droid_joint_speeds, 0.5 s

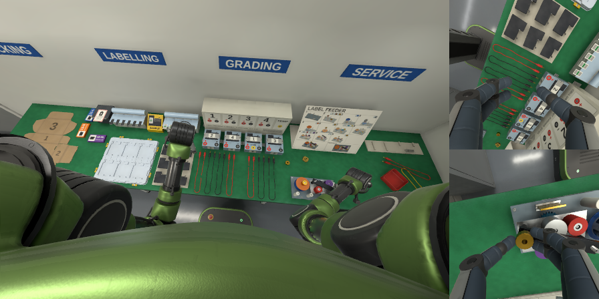R joints 52 6 77 -31 -56 -125, 329 -613 93, 0 1 -100, 8 100 1, 22, tips 0 -21 145, 12 18 146, -12 19 146. L joints -10 -11 131 -20 -85 -153, 423 199 310, 0 0 -100, 93 37 0, 38, tips 0 28 145, 12 -27 147, -12 -27 147. Torso joints 827. Base. Camera 93 5 1010, 42 4 -91, 10 -100 0

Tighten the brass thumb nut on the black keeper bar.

[-0.03, 0.44, -0.62, 0.03, -1.20, 1.82, 0.98, 0.000, 0.030, -0.013, 0.000, -0.024, -0.010, 0.000, -0.025, -0.010, 0.00, 0.00, 0.00, 0.00, 0.00, 0.00, 0.70, 0.000, 0.000, 0.000, 0.000, 0.000, 0.000, 0.000, 0.000, 0.000, 0.000, 0.000, 0.000, 0.000]
